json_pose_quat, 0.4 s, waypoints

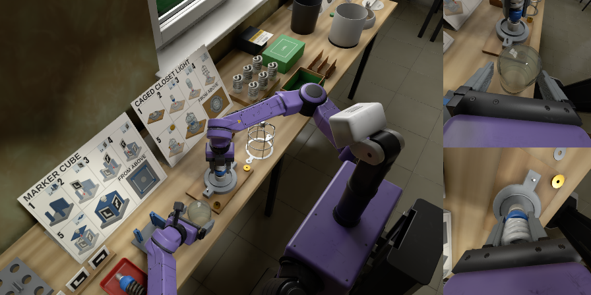R 495 -54 89, 0 0 -100, -80 -59 0, 44. L 437 144 88, 11 -81 -58, -99 -14 0, 94. Base. Camera 27 540 1153, 38 -49 -78, -79 -61 -1
{"right": {"position": [0.495, -0.054, 0.089], "rotation": [0.000, -0.893, 0.450, 0.001], "gripper": 0.044}, "left": {"position": [0.437, 0.144, 0.088], "rotation": [0.302, 0.671, -0.582, 0.347], "gripper": 0.094}, "base": [0.000, 0.000, 0.000]}

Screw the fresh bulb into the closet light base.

{"right": {"position": [0.495, -0.053, 0.089], "rotation": [0.001, -0.713, 0.702, 0.001], "gripper": 0.039}, "left": {"position": [0.440, 0.121, 0.072], "rotation": [0.301, 0.671, -0.580, 0.349]}}
